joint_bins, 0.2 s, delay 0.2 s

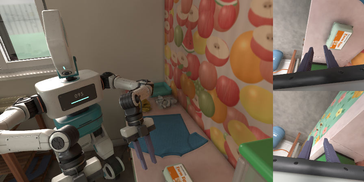R joints 103 32 -96 76 -99 78 -127, 654 -207 175, 42 -6 -91, 14 99 0, 36. L joints 90 15 -73 77 66 -90 50, 622 49 174, 42 -6 -91, 14 99 0, 36. Torso joints 219. Base. Camera 951 -255 701, -70 57 -43, 66 75 -8

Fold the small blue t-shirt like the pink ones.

128 128 128 128 128 128 128 72 128 128 128 128 128 128 128 71 128 133 128 128
